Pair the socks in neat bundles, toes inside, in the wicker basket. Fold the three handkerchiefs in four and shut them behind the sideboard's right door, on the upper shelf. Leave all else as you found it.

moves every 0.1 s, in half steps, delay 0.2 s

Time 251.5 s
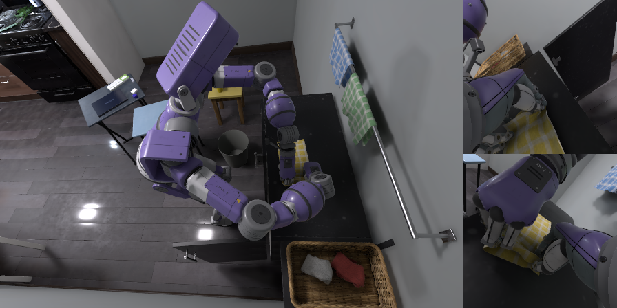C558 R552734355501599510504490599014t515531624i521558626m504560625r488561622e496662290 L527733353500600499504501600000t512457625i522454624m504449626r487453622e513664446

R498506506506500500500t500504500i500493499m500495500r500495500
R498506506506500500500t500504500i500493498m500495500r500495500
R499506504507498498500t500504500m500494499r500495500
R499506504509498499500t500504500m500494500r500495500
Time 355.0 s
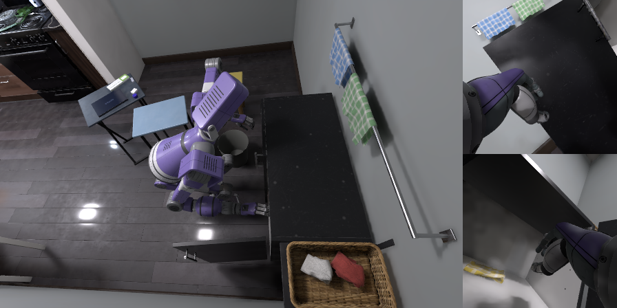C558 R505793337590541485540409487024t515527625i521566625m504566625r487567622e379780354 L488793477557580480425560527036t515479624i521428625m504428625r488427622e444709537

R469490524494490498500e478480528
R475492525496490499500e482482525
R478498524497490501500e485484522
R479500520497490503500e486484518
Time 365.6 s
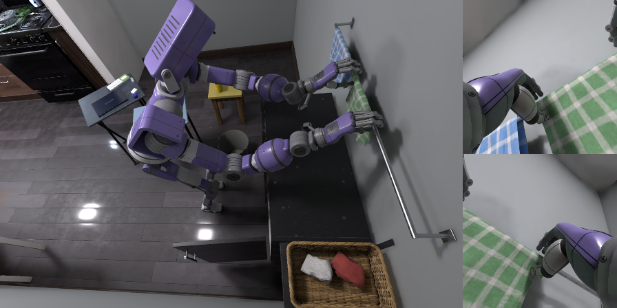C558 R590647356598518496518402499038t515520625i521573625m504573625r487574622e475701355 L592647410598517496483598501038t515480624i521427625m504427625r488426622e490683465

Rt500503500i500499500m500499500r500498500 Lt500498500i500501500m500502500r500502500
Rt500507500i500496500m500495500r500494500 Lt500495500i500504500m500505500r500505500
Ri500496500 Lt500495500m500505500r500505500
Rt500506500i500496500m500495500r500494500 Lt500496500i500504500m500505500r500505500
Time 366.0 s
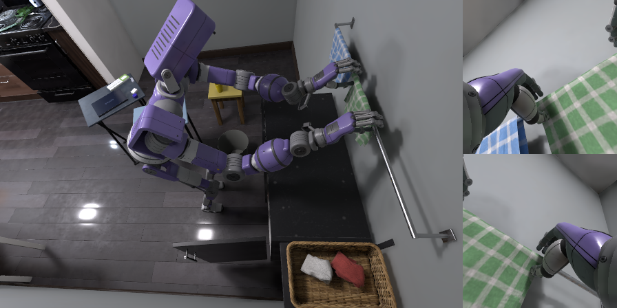C558 R590647356598518496517402499036t515522625i521573625m504573625r487573622e475701355 L592647410598517496483598501036t515479624i521427625m504428625r488427622e490683466

Rt500505500i500496500m500495500r500494500 Lt500496500i500504500m500505500r500505500
Rt500505500i500496500m500495500r500494500 Lt500496500i500504500m500505500r500505500
Rt500505500i500496500m500495500r500494500 Lt500496500i500504500m500505500r500505500
Rt500505500i500496500m500495500r500494500 Lt500496500i500504500m500505500r500505500
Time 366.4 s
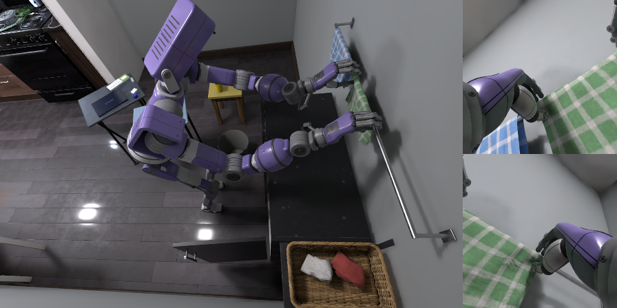C558 R590647356598518496517402499022t515529625i521567625m504566625r487565622e475701355 L591647410598517496483598501024t515473624i521433625m504435625r488434622e490683466

Rt500506499i500496500m500495500r500494500 Lt500496500i500504500m500505500r500505500
Rt500507499i500495500m500495500r500494500 Lt500496500i500504500m500505500r500505500
Rt500507499i500495500m500495500 Lt500496500i500504500m500506500r500505500
Rt500503499i500495500m500494500r500499499 Lt500495500i500504500m500506499r500505500
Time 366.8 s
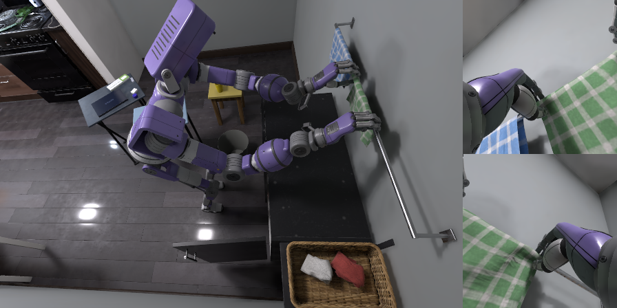C558 R590647356598518496518402499014t515532625i521562625m504560625r487558622e475701355 L592647410598517496483598501014t515468624i521438625m504441626r488441622e490683466

Ri500495500m500493499 Lt500494500i500504500m500508499r500500499
R502500501i500495500m500495499 Li500505500m501504498
Ri500494500m500498499 Lt500497499i500505500m501503498
R502502501500500500500i500493499m500498498 Li500507500
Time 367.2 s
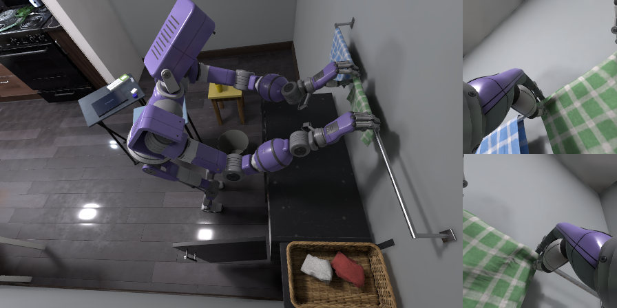C558 R589647356598517496517402499012t515530625i521557626m504557627r487556622e475701355 L591647410598517496483598501011t515468626i521442626m503443627r487443622e490683466

Ri500491498
Rt500509498i499493498m501495499 Lt501488497i499506497m500505498
Rt501516496i499490496m501494498r500499500 Lt501481495i499510495m500507497
Rt502522493i498486494m501492497r501498499 Lt502476492i499513494m500508496r500501500
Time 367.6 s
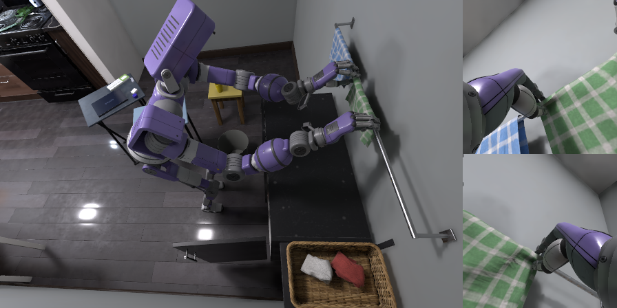C558 R589647356598517496517401499011t515530625i522556627m504557626r487556622e475701355 L591647410598517496483599501011t515468625i521443627m504442627r488442621e490683466

Rt502523492
hold
Rt502522493 Lr500502500
hold
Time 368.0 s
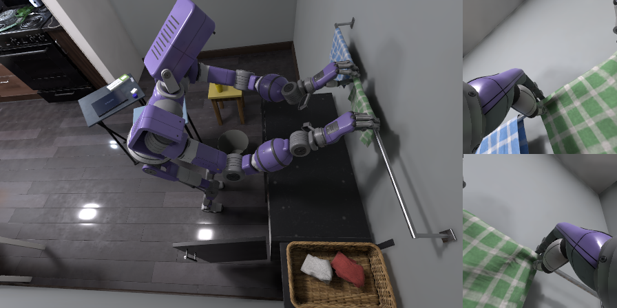C558 R589647356598517496517401499010t515531625i521556627m505557627r488555621e475701355 L591647410598517496483598501009t515466625i521442626m503442626r488443621e490683466

hold
Lr500502499
hold
hold
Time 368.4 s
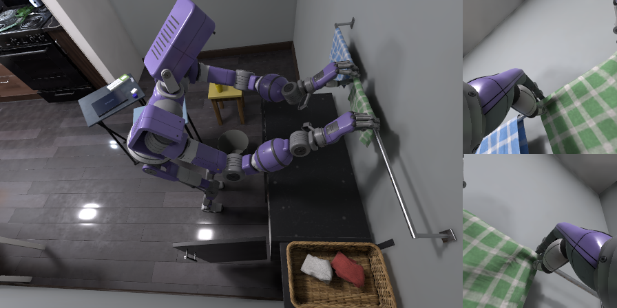C558 R589647356598517496517401499010t515531625i521556627m505557627r488555621e475701355 L591647410598517496483598501009t515466625i522442626m503443626r487443622e490683466

hold
hold
hold
hold
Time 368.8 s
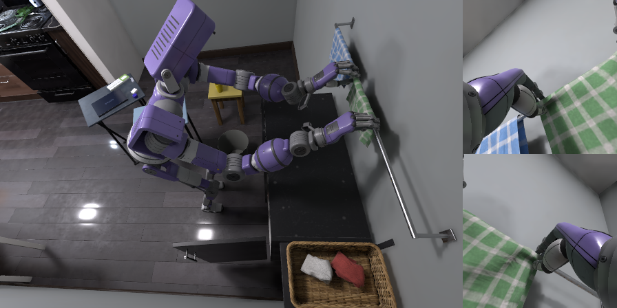C558 R589647356598517496517401499010t515531625i521556627m505557627r488555621e475701355 L591647410598517496483598501009t515466625i522442626m503443626r487443621e490683466

hold
R498500499 L500500500
L497500501
R496500500 L496500500
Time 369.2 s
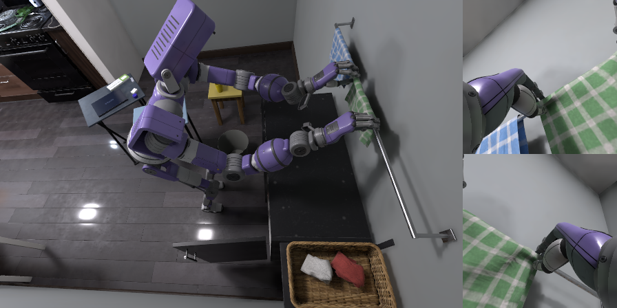C558 R589647356598517496517402499010t515531625i521556627m505557627r488555621e475701355 L591647410598517496483598501009t515466625i522442626m503443626r487443621e490683466

R494500500 L493500502
R491500501 L491500501
R489498500 L489498500
R489498500i499484494
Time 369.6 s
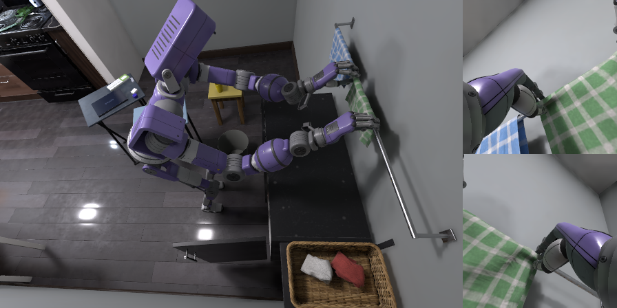C558 R589647356598517496517402499010t515532625i521557627m505557627r488556621e474701355 L591647410598518496483598501009t515466625i522441627m503442626r487443621e490683466

R487498501 L487498501
R487498501 L485498501
R487498501m500491496 L487498501
R494500500t502519494i499486495 L496500500t502483494i499512496m501507497
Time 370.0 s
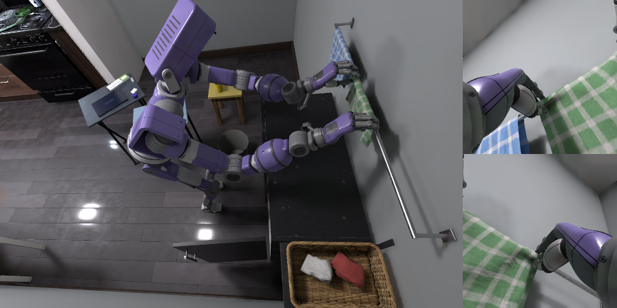C558 R588647356598517496517401499008t515533625i521556627m505556626r488555621e473702355 L589647410598517496483598501006t515464625i521442626m503443626r487444621e489684467

R503502499t502513495i499492497m500496498 L503502499
R500500500t502514495i499491497m500496498 L498500499t502486495
R498500499t502515494i499490496 L496500500t502485494i499509496m500505498
R498500499t502516494m500495498 L496498500
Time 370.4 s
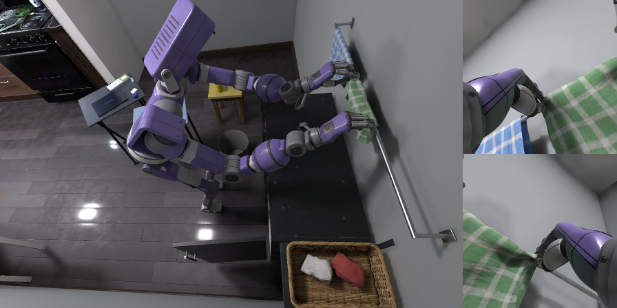C558 R586646356598517496517401499000t515537624i521551625m504553625r488554621e473703354 L588647410598517496483598501000t515460624i521446625m504446625r487445621e489684467

R496500500 L496498500
R496500500 L496498500
R496500500 L496500500
R496500500 L496500500
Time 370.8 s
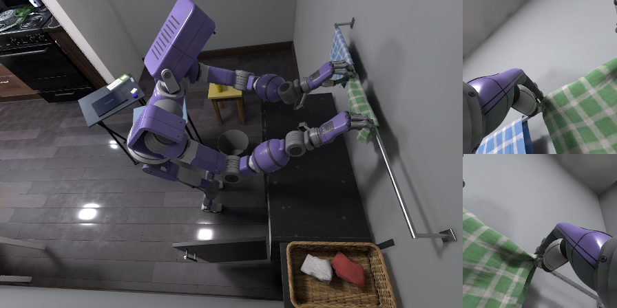C558 R585646356598517496517402499000t515537624i521551625m504552625r488554621e472703354 L587646410598517496483598501000t515460623i521446625m504446625r487445621e489685468

R496500500 L496500500
R494498500 L496500500
L496500500
R496500500 L496500499
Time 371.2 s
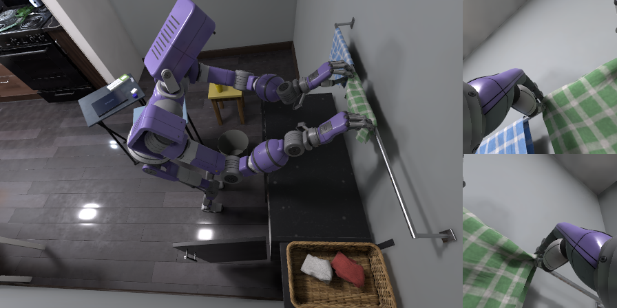C558 R584646356598517496517402499000t515537624i521551625m504552625r488554621e472704354 L586646410598517496483598501000t515460623i521446625m504446625r487445621e488685468

R496500500 L496500499
L496500499
hold
R500500500 L499500502
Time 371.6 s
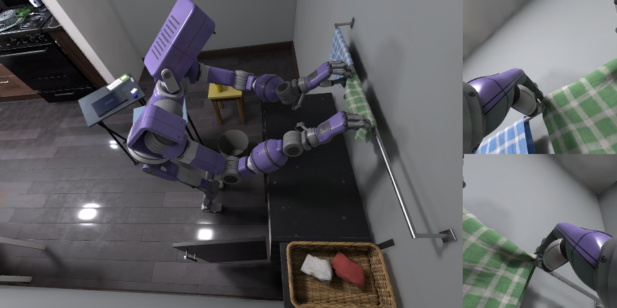C558 R583646356598517496517402499000t515537624i521551625m504552625r488554621e471704354 L585646410598517496483598501000t515460623i521446625m504446625r487445621e488686468

hold
hold
hold
hold
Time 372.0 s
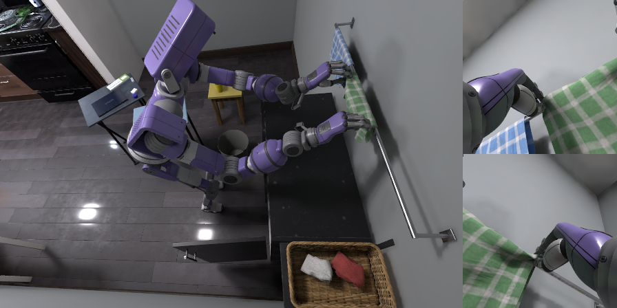C558 R583646356598517496517402499000t515537624i521551625m504552625r488554621e471704354 L585646410598517496483598501000t515460623i521446625m504446625r487445621e488686469

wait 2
R491490501499500502500 L494488500499500502500e504492506
R485478501500500506500 L486478499500500506500e505488508
R476468501501500509500 L474468501501498509500e505486510
R467464502502500511500 L467464502502498511500
R462468504501500513500e500490468 L462468504501500513500
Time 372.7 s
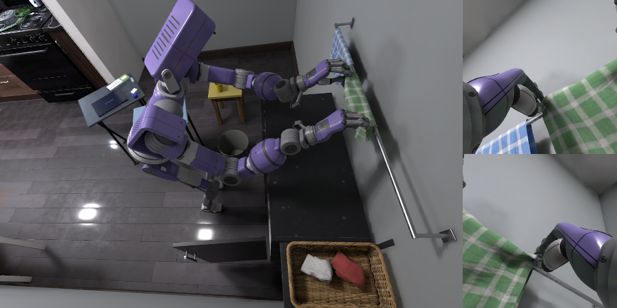C558 R580642356598521496521402499000t515537624i521551625m504552625r488554621e472703351 L582642410598521496479598501000t515460623i521446625m504446625r487445621e489684470

R461474506499500513500e498490461 L461474506501500513500
R456478509500500511500e497494469 L456478509500500511500
R453482512502500511500 L453482510500500511500
R454486512500500511500 L456486513502500511500
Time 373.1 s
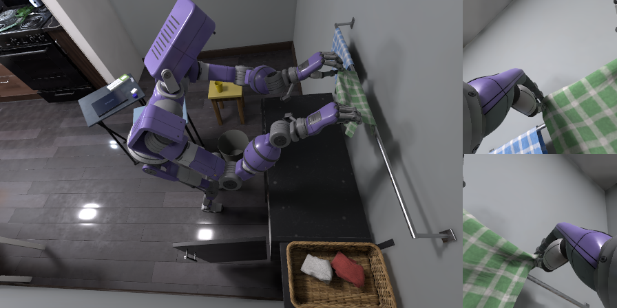C558 R571637357595530496530405499000t515537624i521551625m504552625r488554621e471702345 L573637411595530497470595501000t515460623i521446625m504446625r487445621e490681473

R460492515500500511500 L460492515502500511500
R467502517500500511500 L466502517500500511500
R473512520500500511500 L473512520500500511500e493502523
R479524522500500511500 L479522522501500509500e492506527
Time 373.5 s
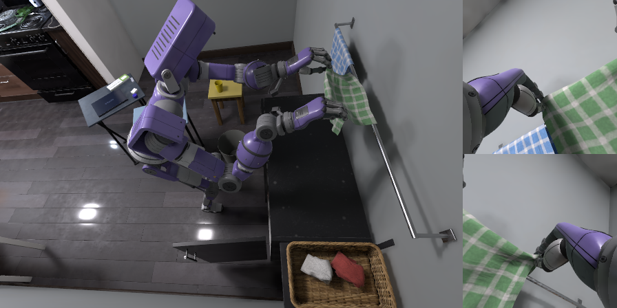C558 R561636361592539496539408498000t515537624i521551625m504552625r488554621e471702344 L563636415592539497461592502000t515460623i521446625m504446625r487445621e489681477

R482532523500500511500 L481532522501500509500e488514525
R484540524501500509500 L484540524500500511500e484518526
R484544524503500510500 L486544525500500511500e481520527
R486548525502500511500e481520505 L486548525500500511500e481522527
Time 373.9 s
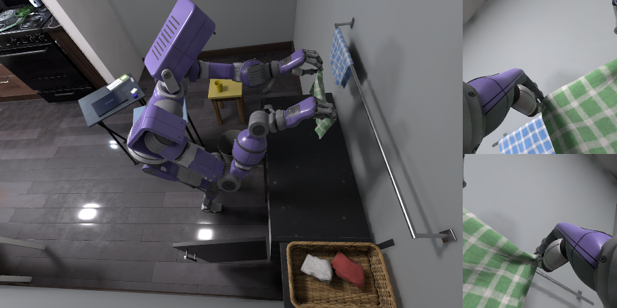C558 R558642365590544496544410498000t515538624i521551625m504552625r488554621e468705347 L559642419589545497455589502000t515460623i521446625m504446625r487445621e486684483

R488550525500500511500e482518497 L488550525501500509500e480522529
R489548524500500511500e479514492 L488548525501500509500e478518528
R486546525500500511500e481516499 L486548525502500511500e478518528
R484542524501500509500e482518508 L484542524500500511500e479514526
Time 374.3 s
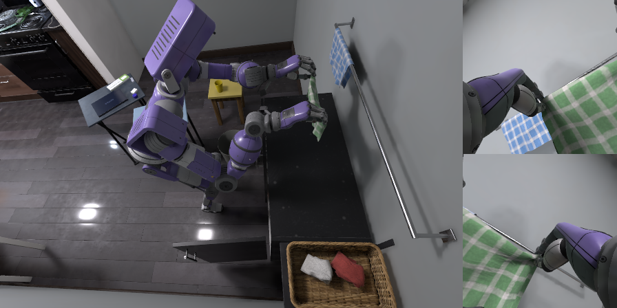C558 R554653371586551497551414498000t515538624i521551625m504552625r488554621e464710347 L556653425586551497449586502000t515459623i521446625m504446625r487445621e481689489

R484542524501500509500e480518512 L484540524501498509500
R484536526501500509500e483512500 L484538524502498507500
R485538527501500509500e487506490 L484540526501500509500
R485540527501500509500e484510496 L484538526501500509500
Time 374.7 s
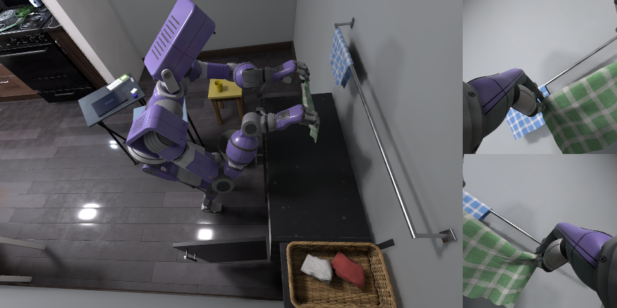C558 R551662376582557497557418497000t515538624i521551625m504552625r488554621e460713348 L553662430582557498443582502000t515459623i521446625m504446625r487445621e476692495

R485540527501498509500e484516509 L485538527501500509500
R485538527499498508500e483518515 L485538527499500508500
R485540527499500508500e482516514 L485540527499500508500
R484538524502500507500e485508501 L484538524502500507500
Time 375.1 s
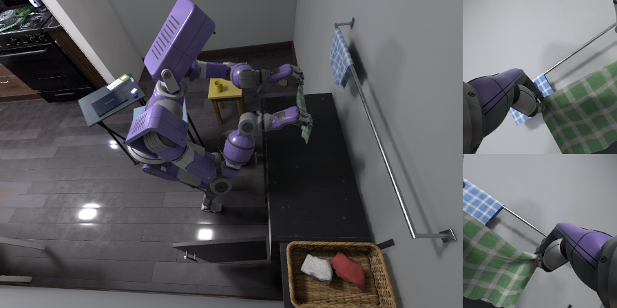C558 R547671382578562497562422498000t515538624i521551625m504552625r488554621e456716349 L549671435578562497438579502000t515459623i521446625m504446625r487445621e470694501

R485540522501500509500e487504489 L485540522502500507500
R486542520501500509500e486506492 L486542518501500509500
R487540516501500509500e482512502 L487540516501500509500
R486542514501500509500e479514505 L486542514501500509500
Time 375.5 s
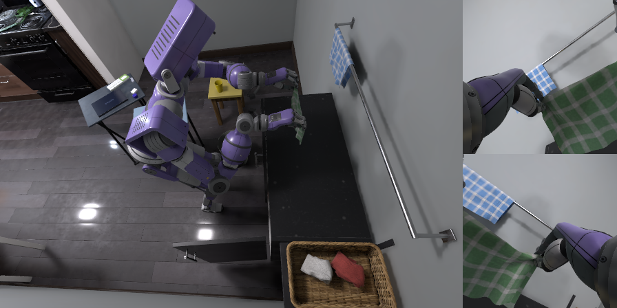C558 R544680386575566497566425497000t515538624i521551625m504552625r488554621e453717348 L545680440575566497434575503000t515459623i521445625m504446625r487445621e464695507

R487542512500500506500 L487542510499500508500
R487544506500500506500 L488544508500500506500
R489544502501500509500 L488544504502500507500
R491536501502500507500 L489538500502500507500
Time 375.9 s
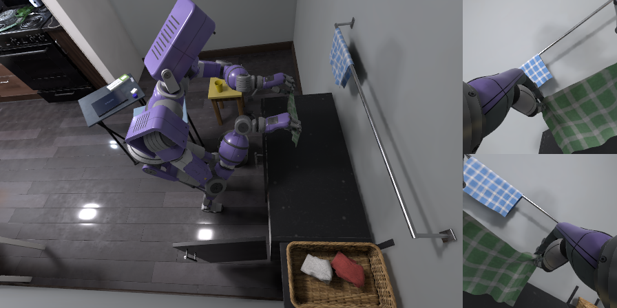C558 R540689389571571497570429497000t515538624i521551625m504552625r488554621e448721349 L542689443571570497430571503000t515459623i521445625m504446625r487445621e459697510

R494526500500500504500 L494528500500500504500
R496516499 L496516499
hold
L500500500499500502500
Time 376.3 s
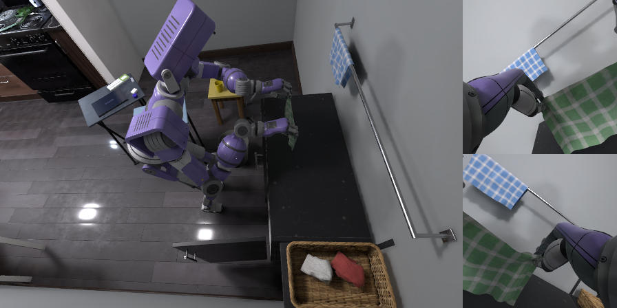C558 R539696389568573498573432497000t515538624i521551625m504552625r488554621e444722349 L541696443568573498427569503000t515459623i521445625m504446625r487445621e456699510

R500500500
hold
hold
hold
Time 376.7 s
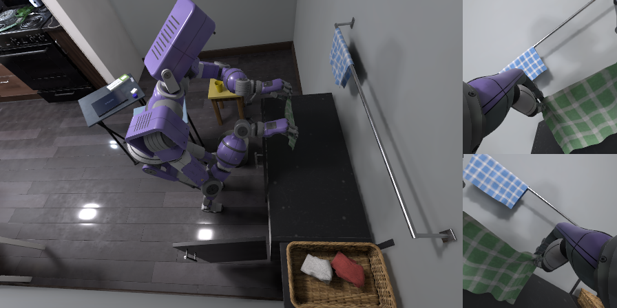C558 R539696389568573497573432497000t515538624i521551625m504552625r488554621e444722349 L541696443568573497427568503000t515459623i521445625m504446625r487445621e457699510

hold
R505506498499500502500 L504506500
R510514497500500504500 L510514502501500503500
R512520496500500506500 L512520502502500507500
R510522495500500506500 L510522502500500506500
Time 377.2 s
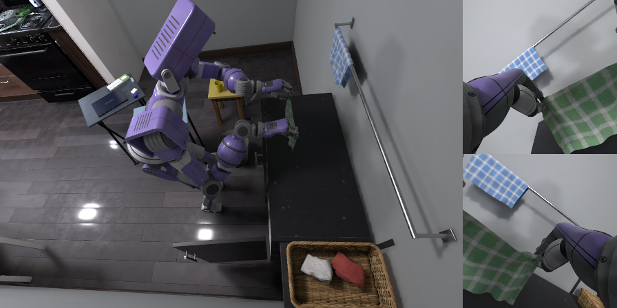C558 R540698388566575497575433497000t515538624i521551625m504552625r488554621e444722349 L542698443567574498426567503000t515459623i521445625m504446625r487445621e457699510

R501524496500500504500 L502526501500500506500e499498504
R492526499500500504500 L493526502500500504500
R484526502 L486524503
R480524503501500503500 L480524503501500503500
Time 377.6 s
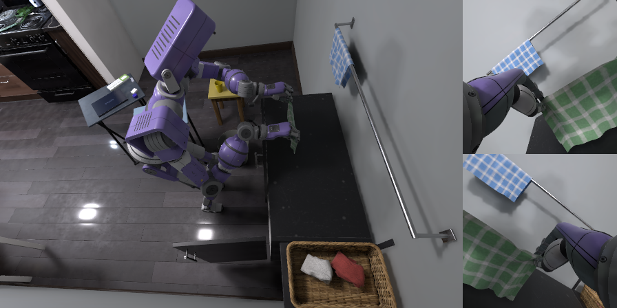C558 R540703388564577497577436497000t515538624i521551625m504552625r488554621e443722348 L542702443564577498423564503000t515459623i521445625m504446625r487445621e456699510

R480522503e478506491 L478522502
R480522501 L478522500499500502500
R478522500 L478522500
R478522500 L480522501
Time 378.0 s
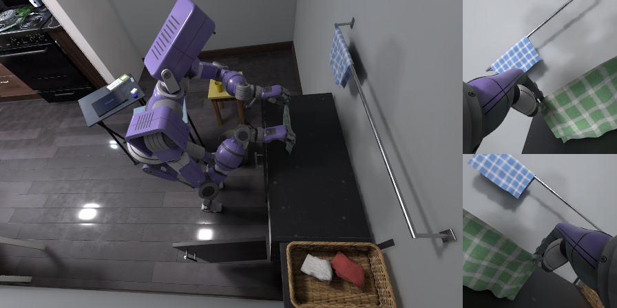C558 R536708388563578498577437497000t515538624i521551625m504552625r488554621e437724347 L537708443563578498422563503000t515459623i521445625m504446625r487445621e452701511

R478520502 L480520501
R478520502 L478520502
R478520502 L476520501
R478520502 L476520501
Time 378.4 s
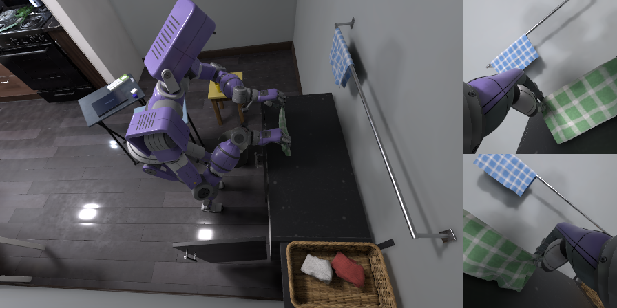C558 R530713388563578498577437497000t515538624i521551625m504552625r488554621e431726346 L532713444563578498422563503000t515459623i521445625m504446625r487445621e448703512

R478520502 L478520502
R478520502 L478520502
R478520500 L478520500e486500508
R478520500 L478520500
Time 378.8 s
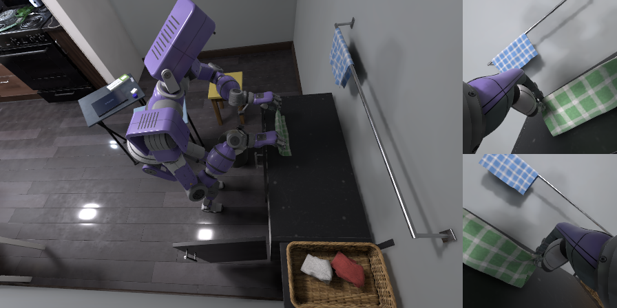C558 R525717389563578498577437497000t515538624i521551625m504552625r488554621e424727345 L527717444563578498422563503000t515459623i521445625m504446625r487445621e443704513

R478520502 L478518502
R478520502 L476520501
R476520501 L476522501
R478520500 L478520502501500498500
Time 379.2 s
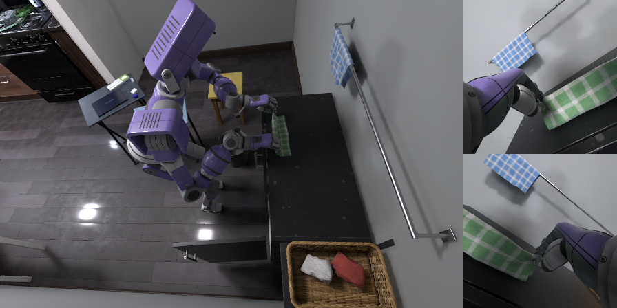C558 R521721389563578498577437497000t515538624i521551625m504552625r488554621e418727345 L523721444563578498422563503000t515459623i521445625m504446625r487445621e440704514

R478522502e471498493 L478520502
R478520502501500498500e471496493 L478520502
R476520501499500497500e469498497 L478520500
R476520501e468498498 L476518501499500497500
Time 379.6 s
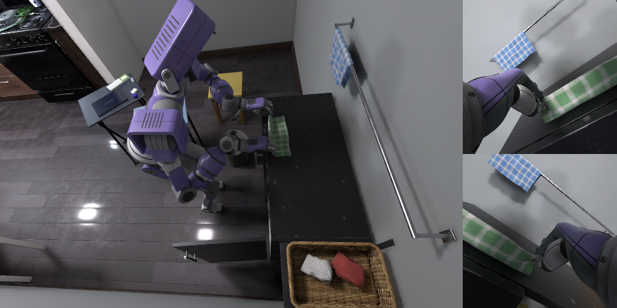C558 R516725389564577498577436497000t515538624i521551625m504552625r488554621e411726344 L518725444564577498423564503000t515459623i521445625m504446625r487445621e435705515

R476518501501500498500e468496498 L476518501
R476516501500500496500 L476516501500500496500
R474518501500500496500 L474518501500500496500
R473516503500500496500 L473516503500500496500
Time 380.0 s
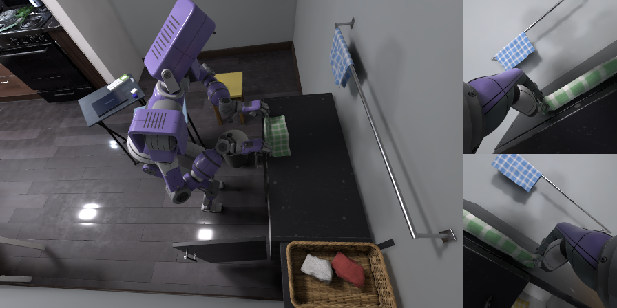C558 R510730389566575497575434497000t515538624i521551625m504552625r488554621e404726343 L512729444566575497425566503000t515459623i521445625m504446625r487445621e431706516

R473514503500500494500 L473516503500500494500
R473514503499500491500 L473514503499500491500e481500504
R477512500499500491500 L476510501499500491500
R483506500499500491500 L482508502501500492500
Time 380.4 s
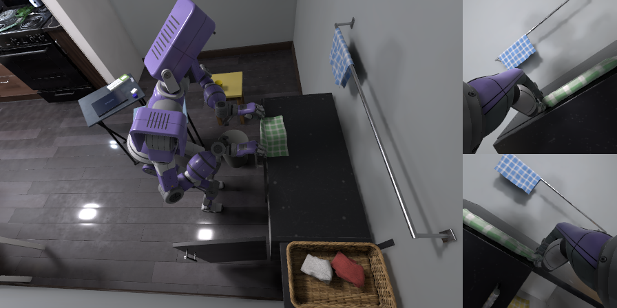C558 R504732389570572497572430497000t515538624i521551625m504552625r488554621e396724344 L506732445570572497428570503000t515459623i521445625m504446625r487445621e426706516

R491504501
hold
hold
hold
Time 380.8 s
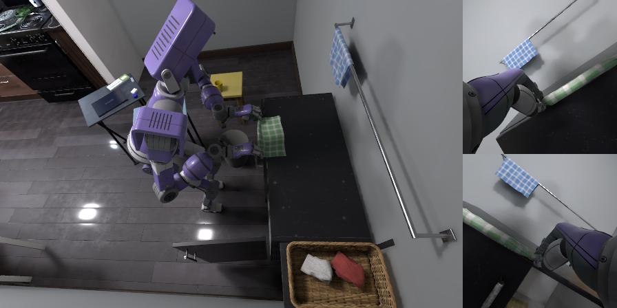C558 R503733389572570497570428497000t515538624i521551625m504552625r488554621e392723344 L505733445572570497430572503000t515459623i521445625m504446625r487445621e424706516

hold
R496500500 L496500500
R494500500 L494500500
R494500500 L494500500
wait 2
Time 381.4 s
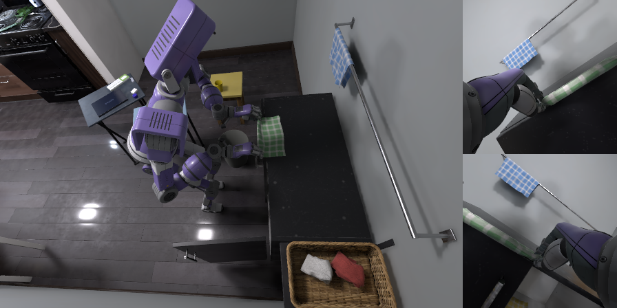C558 R502733389572570497569428497000t515538624i521551625m504552625r488554621e391723344 L504733445572570497430572503000t515459623i521445625m504446625r487445621e423706517

hold
Rt502513495i499492497m500498498r499502500 Lt502489496i499507498m501503499r500499500
Rt501501499i500505500m500508500r499509501 Lt501502499i500496499m500493500r500491501
Rt500487501i499516501m500517501r500516501 Lt500516501i500485500m500486500r500486501
Rt500481501i499522500m500520501r500512501 Lt500521501i500481500m500486500r500483501
Rt500483501i500518500r500511500 Lt500518501m500487500
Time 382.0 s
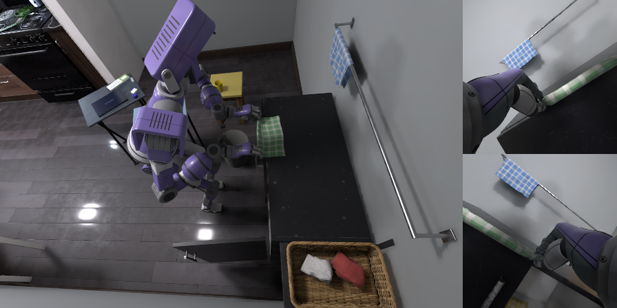C558 R502733389572570497570428497008t515536623i521557626m504560625r487563621e391723344 L504733445572570497430572503009t515463623i521440625m504439625r487436622e423706517

Lr500494500
Lt500503500
Rr500502500
hold
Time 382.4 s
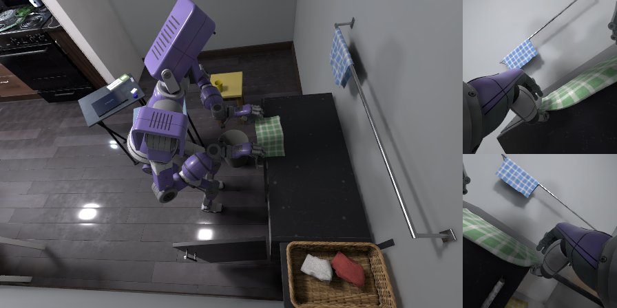C558 R502733389572570497570428497040t515519624i521574626m504574626r487574622e391723344 L504733445572570497430572503039t515481624i521426625m504427625r487425622e423706517

hold
hold
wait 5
R488496498 L498498516496500500500
R475494497501500498500 L496496533491500501500
